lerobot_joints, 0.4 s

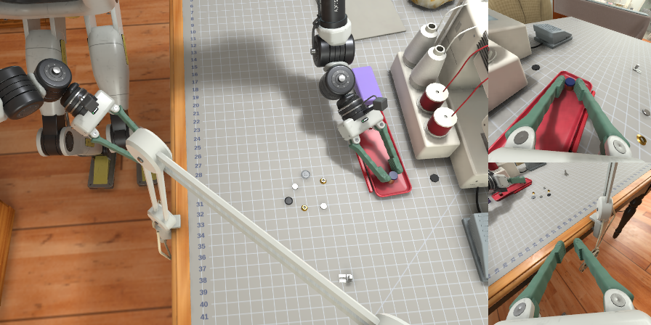R joints 103 -5 -104 115 -27 -68 -74, 389 243 68, 47 69 -55, 83 -56 0, 19. L joints 76 96 -108 95 43 -25 -80, 472 822 27, 82 44 -37, 48 -88 0, 21. Torso joints 306. Camera 883 439 979, -44 4 -90, 8 100 0
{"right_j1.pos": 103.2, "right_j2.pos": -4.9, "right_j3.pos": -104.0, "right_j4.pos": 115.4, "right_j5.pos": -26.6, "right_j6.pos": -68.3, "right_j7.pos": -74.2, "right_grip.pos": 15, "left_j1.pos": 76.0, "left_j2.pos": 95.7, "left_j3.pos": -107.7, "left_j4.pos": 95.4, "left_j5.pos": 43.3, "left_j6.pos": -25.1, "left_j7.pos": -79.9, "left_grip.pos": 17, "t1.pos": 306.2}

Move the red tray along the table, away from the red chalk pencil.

{"right_j1.pos": 103.2, "right_j2.pos": -4.9, "right_j3.pos": -103.9, "right_j4.pos": 115.4, "right_j5.pos": -26.7, "right_j6.pos": -68.2, "right_j7.pos": -74.2, "right_grip.pos": 15, "left_j1.pos": 79.7, "left_j2.pos": 102.3, "left_j3.pos": -104.8, "left_j4.pos": 102.9, "left_j5.pos": 32.7, "left_j6.pos": -26.8, "left_j7.pos": -61.5, "left_grip.pos": 13, "t1.pos": 306.0}
